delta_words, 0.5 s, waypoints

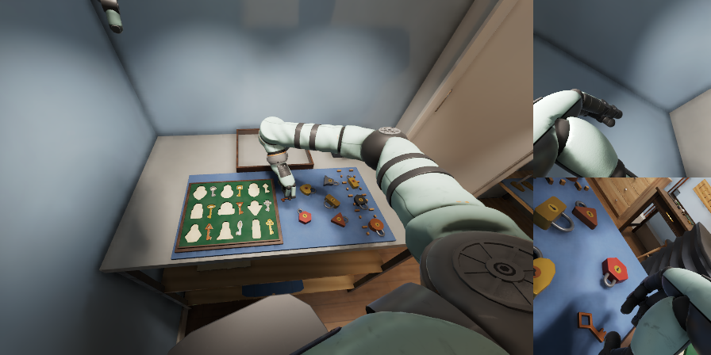R 77 517 384, 0 100 0, 40 0 -92, 13, tips 14 21 91, 15 57 91, 6 36 62. L -194 49 320, -18 98 7, 47 15 -87, 81, tips 13 10 103, 18 -89 104, 3 -90 105. Base. Head -22 45. Camera 564, 2 76 66, 100 -3 0

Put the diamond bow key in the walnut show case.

R right 1 up 29 cw 35 open 1t500500500i500500500m500500500 L right 0 B500500500
